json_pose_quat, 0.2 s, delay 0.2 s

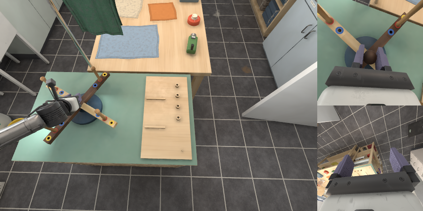R 39 -607 479, 7 -12 -99, -97 20 -10, 94. L 520 406 119, 73 10 -68, 14 -99 0, 30. Base. Head 2 66. Camera 220 2 738, 41 1 -91, 3 -100 0
{"right": {"position": [0.039, -0.607, 0.479], "rotation": [0.008, 0.628, -0.775, 0.068], "gripper": 0.094}, "left": {"position": [0.520, 0.406, 0.119], "rotation": [0.025, -0.915, -0.063, -0.398], "gripper": 0.030}, "base": [0.000, 0.000, 0.000], "head": [0.035, 1.152]}

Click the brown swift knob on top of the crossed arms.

{"right": {"position": [0.038, -0.607, 0.479]}, "left": {"position": [0.520, 0.406, 0.110], "rotation": [0.025, -0.915, -0.063, -0.399], "gripper": 0.000}}
